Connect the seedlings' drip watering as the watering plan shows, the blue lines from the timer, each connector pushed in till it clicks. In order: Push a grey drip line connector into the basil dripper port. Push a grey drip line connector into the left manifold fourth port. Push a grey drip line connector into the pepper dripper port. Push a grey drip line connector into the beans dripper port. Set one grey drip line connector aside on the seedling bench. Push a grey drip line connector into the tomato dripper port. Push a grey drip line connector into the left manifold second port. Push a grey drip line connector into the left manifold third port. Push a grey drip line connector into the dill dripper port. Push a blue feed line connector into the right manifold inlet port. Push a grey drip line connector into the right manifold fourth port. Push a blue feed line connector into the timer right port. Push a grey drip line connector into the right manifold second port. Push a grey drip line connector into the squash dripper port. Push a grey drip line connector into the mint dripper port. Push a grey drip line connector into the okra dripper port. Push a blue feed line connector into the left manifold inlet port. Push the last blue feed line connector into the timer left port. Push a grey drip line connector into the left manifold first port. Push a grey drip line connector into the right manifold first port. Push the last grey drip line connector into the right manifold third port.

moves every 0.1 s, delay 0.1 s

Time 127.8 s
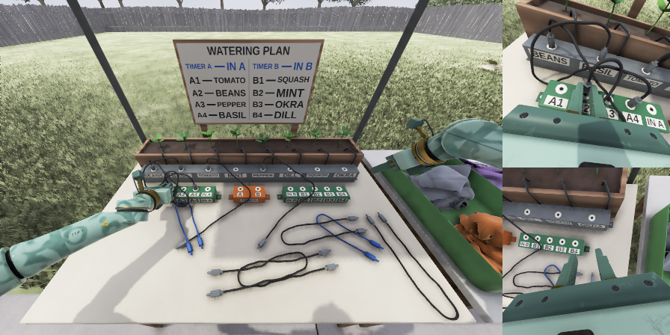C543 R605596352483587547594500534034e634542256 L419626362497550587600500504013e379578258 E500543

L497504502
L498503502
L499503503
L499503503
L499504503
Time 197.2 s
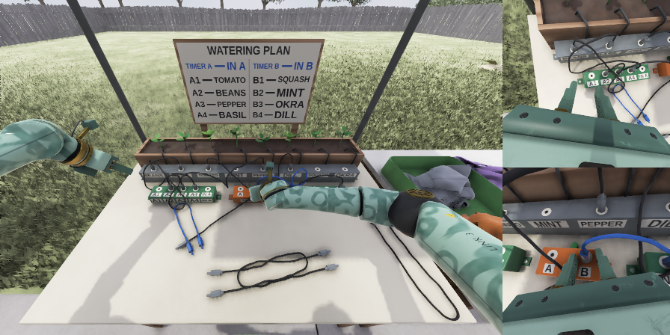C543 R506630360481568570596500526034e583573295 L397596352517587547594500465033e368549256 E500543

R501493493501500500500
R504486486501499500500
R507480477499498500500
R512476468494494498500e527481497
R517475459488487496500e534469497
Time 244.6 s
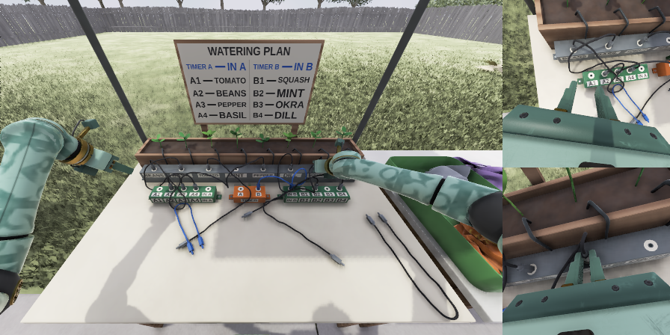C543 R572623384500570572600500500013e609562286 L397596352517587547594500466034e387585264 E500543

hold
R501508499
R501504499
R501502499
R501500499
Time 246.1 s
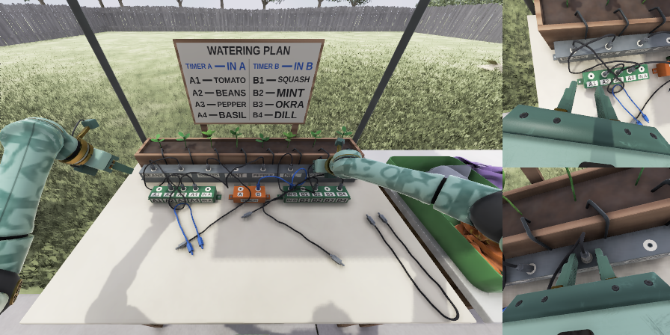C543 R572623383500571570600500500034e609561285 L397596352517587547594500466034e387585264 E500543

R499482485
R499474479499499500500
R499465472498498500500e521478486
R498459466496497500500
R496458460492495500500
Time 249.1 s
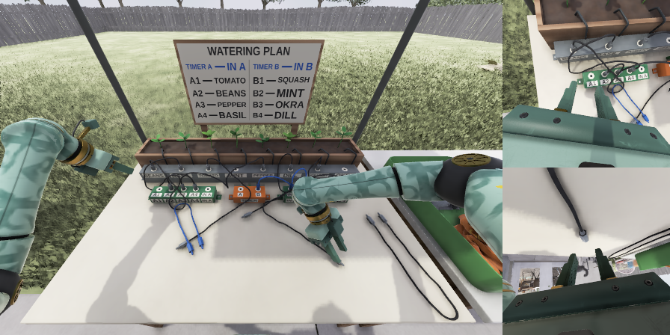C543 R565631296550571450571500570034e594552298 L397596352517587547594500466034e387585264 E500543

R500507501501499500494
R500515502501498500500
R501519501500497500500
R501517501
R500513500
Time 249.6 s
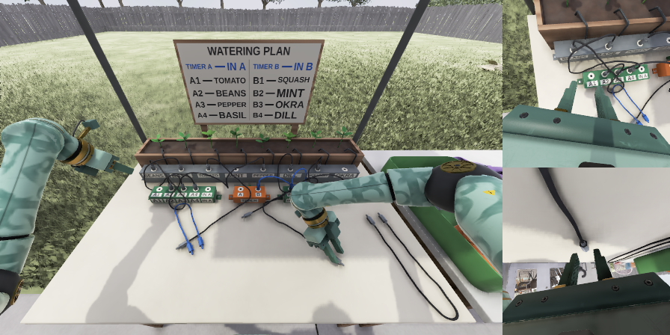C543 R565637296551571451569500572028e593556298 L397596352517587547594500466034e387585264 E500543

R500509500
R500505500
R500502500
hold
hold
hold
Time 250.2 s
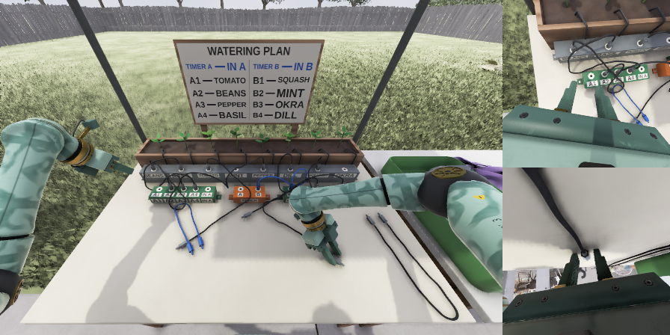C543 R565640297551571451569500572028e592559297 L397596352517587547594500466034e387585264 E500543

R500500499500500500472
hold
hold
R500499500
R499493501502500501500
R497483502505501504500
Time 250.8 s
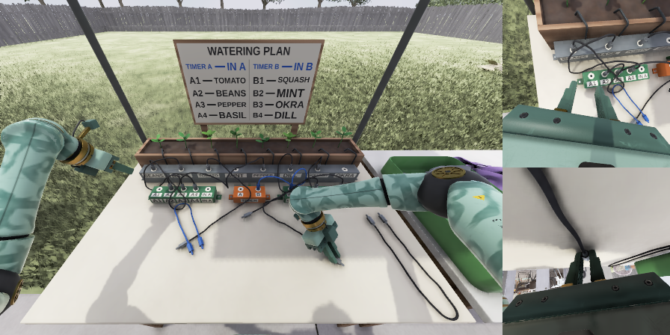C543 R565640296551571451569500572013e592559297 L397596352517587547594500466034e387585264 E500543

R493472507508502508500
R486463513511503512500e523476494
R478458520513505514500e520475494
R470455528515508515500e514475495
R464456534517509515500e506478498
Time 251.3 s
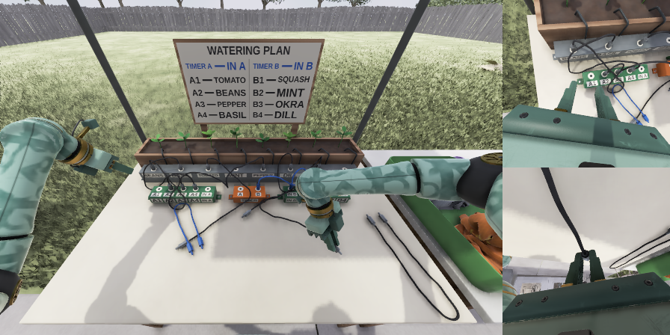C543 R560625302537585462572500569013e601548295 L397596352517587547594500466034e387585264 E500543

R460459538518510515500
R459463540518511514500
R458465543519511513500
R457468544520511512500
R455471546520512512500
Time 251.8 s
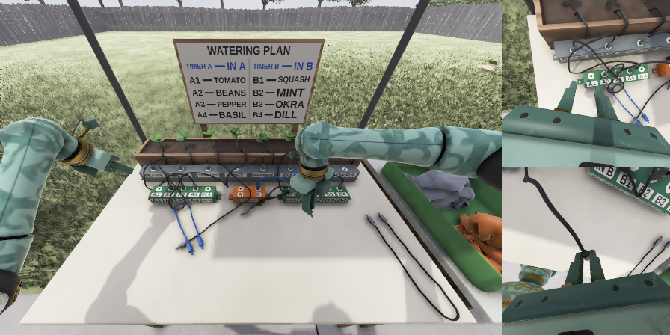C543 R539604321509599487584500555013e600538296 L397596352517587547594500466034e387585263 E500543

R454474547520513511500
R455478548521513510500
R454481549522513509500
R453484550522513508500
R453489551522513506500
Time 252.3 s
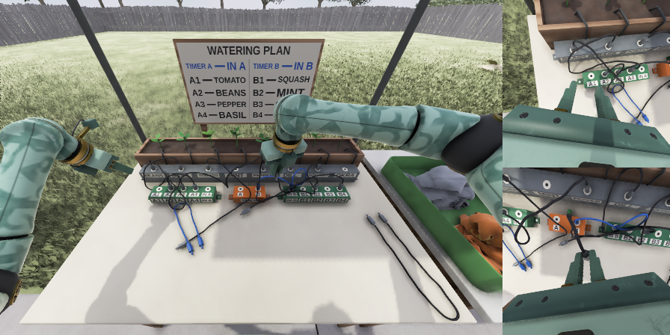C543 R516592346492597522594500534013e587536302 L397596352517587547594500466034e387585264 E500543

R454495551522513505500
R455504549522513504500
R457513547522512503500
R463525541519511502500
R470537532516509501500
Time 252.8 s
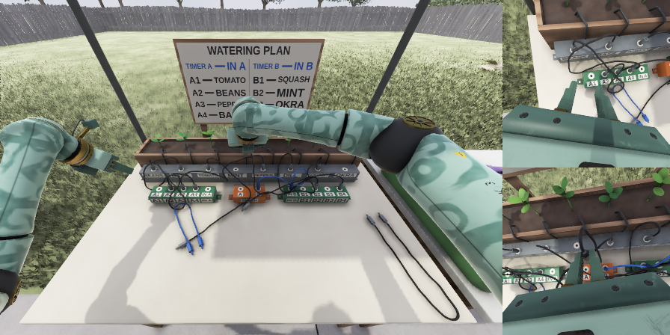C543 R492591372494582557599500510013e560541306 L397596352517587547594500466034e387585264 E500543

R479541522512506500500
R488541512508503500500
R494535505
R498528501502500500500
R500518500
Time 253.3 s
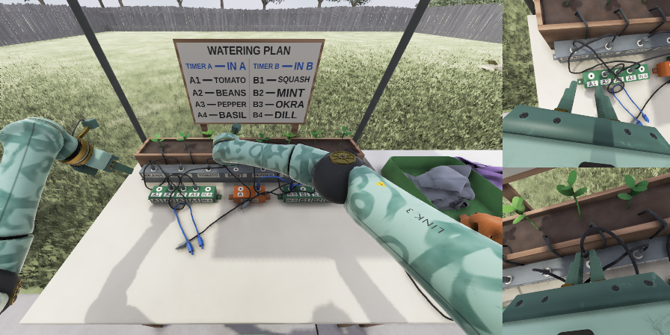C543 R482610382500571571600501500013e540555302 L397596352517587547594500466034e387585264 E500543

R500509499
hold
hold
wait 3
R501500500
hold
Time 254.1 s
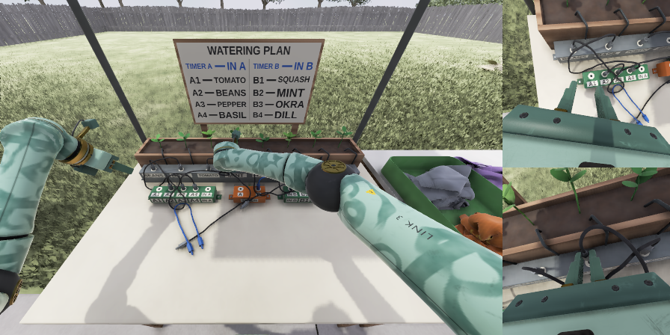C543 R482615382500570571600500500013e538558301 L397596352517587547594500466034e387585264 E500543

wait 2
R500502498500501499500
R500506497
R500508496
R501508498
R501508499
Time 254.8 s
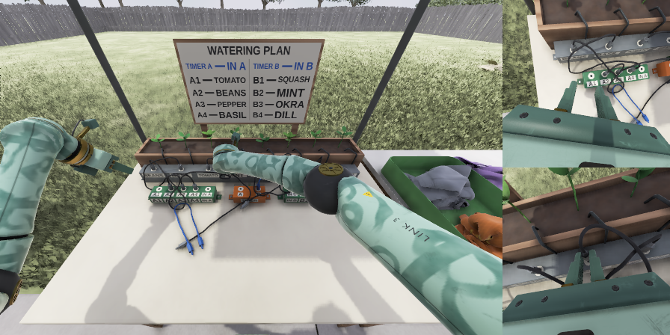C543 R482617382501570571600499499013e537559300 L397596352517587547594500466034e387585264 E500543

R500507499
R500507499
R500506500
hold
hold
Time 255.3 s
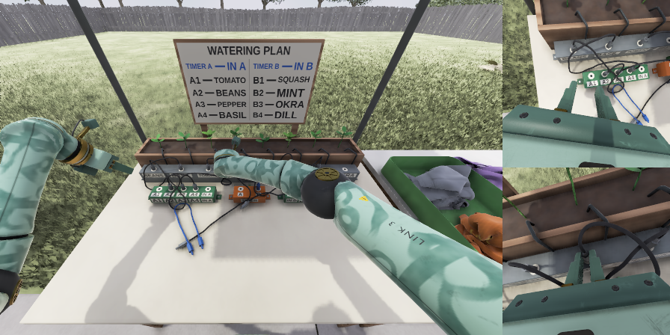C543 R482621382501570571600499499013e536561299 L397596352517587547594500466034e387585264 E500543

hold
R501506499
R501511499
R501514500
R501516500
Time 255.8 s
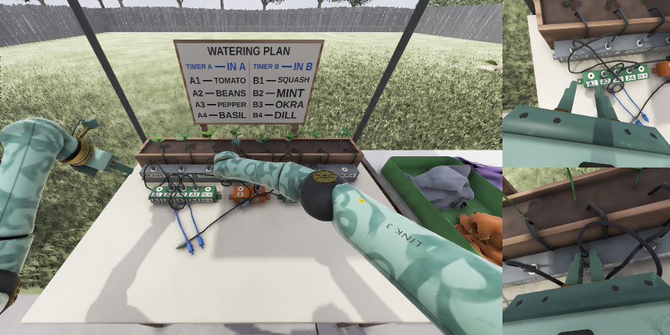C543 R482622382501569572600499499013e535562299 L397596352517587547594500466034e387585264 E500543

R501513499
R501512499
R501508499
R501504499e502496502
R501502499
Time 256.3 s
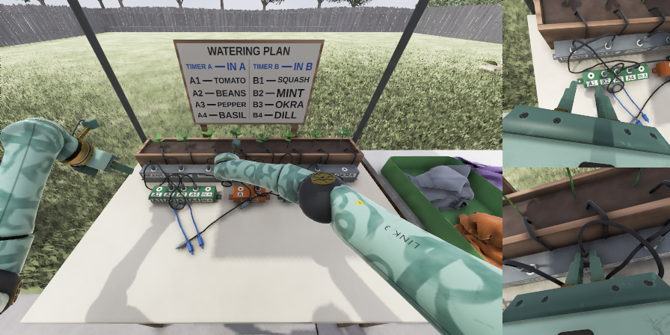C543 R482623382501569572600499499013e534563298 L397596352517587547594500466034e387585264 E500543

R501500499
hold
hold
R500499499499500500521
hold
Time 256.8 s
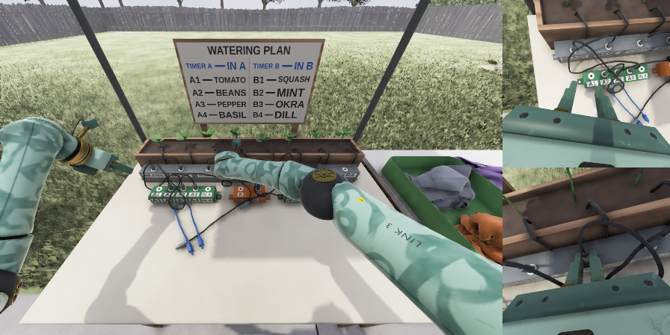C543 R482623382501570571600500499013e535561299 L397596352517587547594500466034e387585264 E500543

hold
hold
R500499499
R500494495501500500500
R500488491
R501478487500499500500
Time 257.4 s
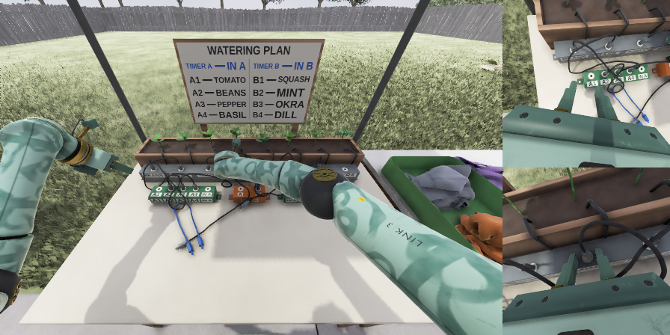C543 R482622381501570571600500499034e536560299 L397596352517587547594500466034e387585263 E500543

R502468484499498500500
R506456481498495500500e536472513
R513449480496490500500e545466513
R523453478493482499500e558466509
R531461477491475498500
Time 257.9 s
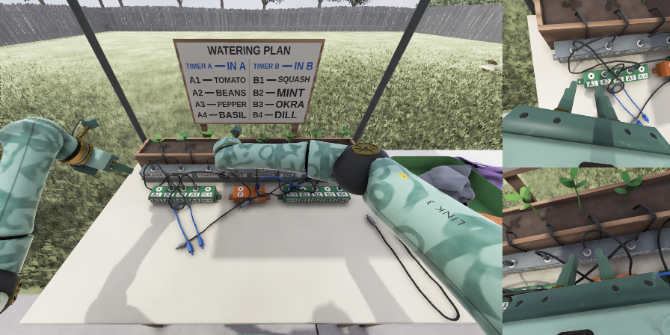C543 R485604372495572570600499508034e553549305 L397596352517587547594500466034e387585264 E500543

R536472477490471497500
R537481478489470496500
R538489480489470495500
R538493481490470494500
R539497481491470493500
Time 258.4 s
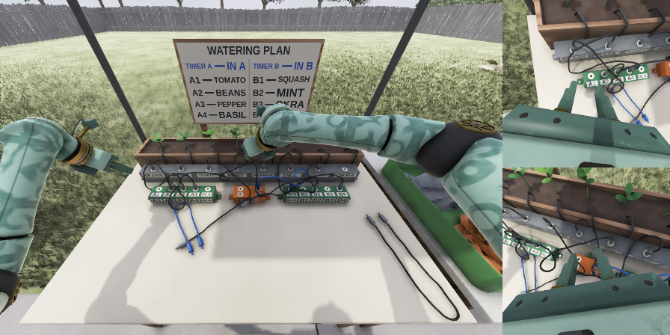C543 R502590361470583548584499554034e584539303 L397596352517587547594500466034e387585264 E500543

R540500480492470492500
R541502481492470491500
R541503482493470490500
R541505482494471489500
R542506482495470488500
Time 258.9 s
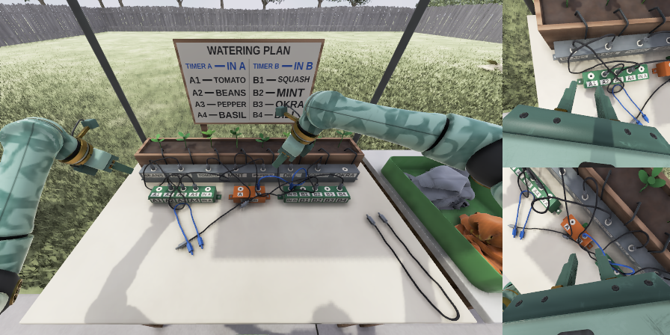C543 R523590352465592518544499590034e600539296 L397596352517587547594500466034e387585264 E500543

R543507483497470488500
R543508484498471488500
R544509484499471487500
R544509485500470487500
R543510486501470487500
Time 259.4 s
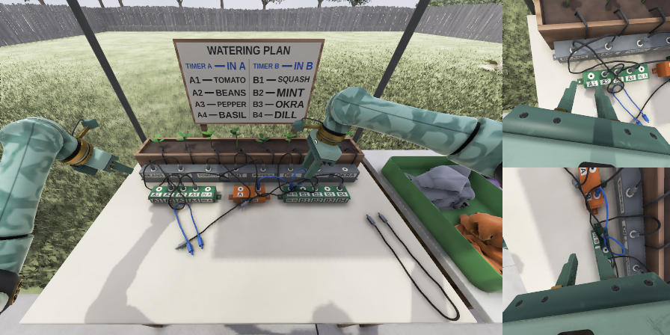C543 R545593343481598500492498600034e607540291 L397596352517587547594500466034e387585264 E500543

R543511486503471487500
R543512487504471488500
R543513488506471488500
R542514489507471488500
R541514490508472489500
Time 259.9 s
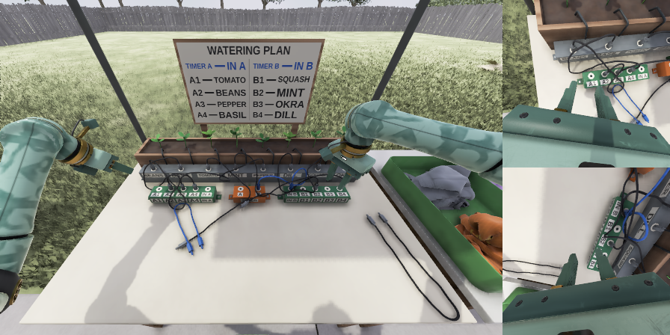C543 R567599337502600503442499582034e617543283 L397596352517587547594500466034e387585264 E500543

R540515491510472490500
R540516491511472491500
R539516491512472492500
R537518491513473494500
R536520492515473495500
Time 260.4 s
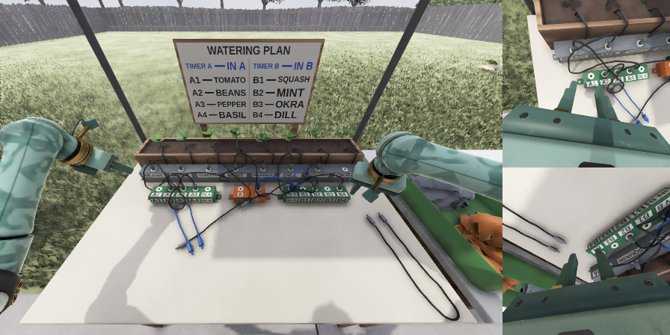C543 R588608333512596525410500543034e630548264 L397596352517587547594500466034e387585264 E500543

R534521493516473496500
R532523493517474497500
R528524494517477499500
R523524495517481500500
R517523497516486501500
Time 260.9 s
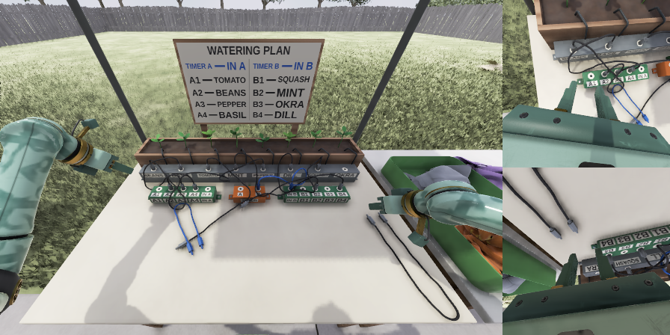C543 R605620330499584554400500498034e638546240 L397596352517587547594500466034e387585264 E500543

R510521498513491502500
R504518498509495502500
R500511499505498502500
hold
hold
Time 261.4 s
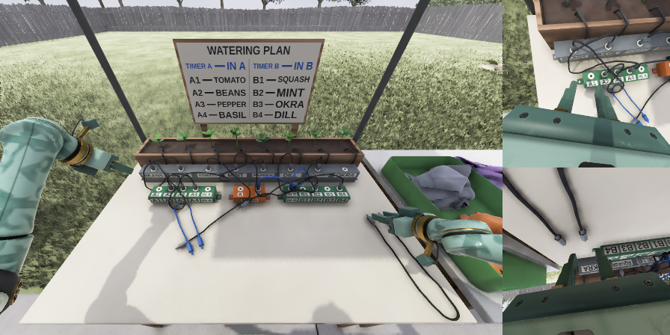C543 R610629329488571569401500483034e639546236 L397596352517587547594500466034e387585264 E500543

hold
R500506500500500499494
R499511501
R499515501
R499516501
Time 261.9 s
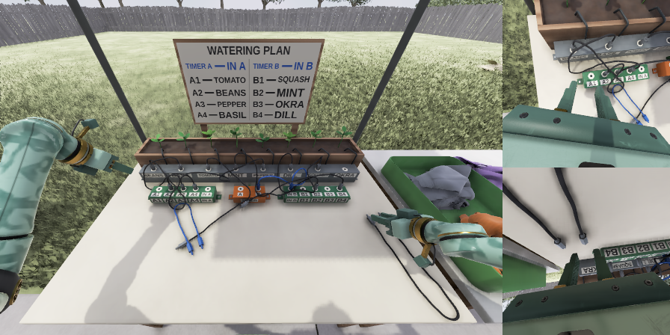C543 R610632329488571569401500483028e638548237 L397596352517587547594500466034e387585264 E500543

R500515500
R499512500
R500509500
R500506499
R500503500
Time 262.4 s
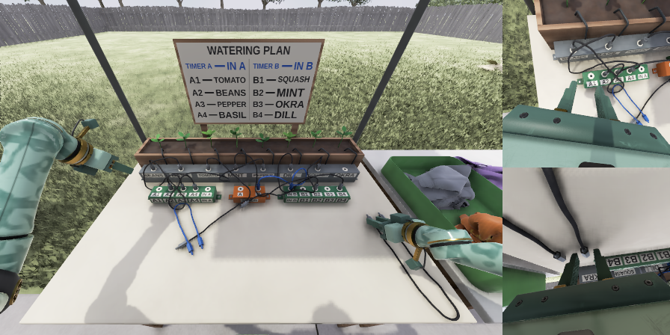C543 R610639329488571570401500483028e637552240 L397596352517587547594500466034e387585264 E500543

hold
hold
hold
R500501499500500500472
hold
hold
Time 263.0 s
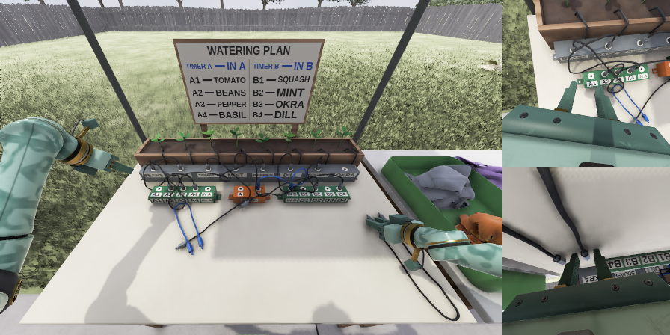C543 R610640329488571570401500483015e637552241 L397596352517587547594500466034e387585264 E500543

R501498500500501500500
R501489501497503499500
R501480502493506499500
R501475504489512499500
R501476505486517499500
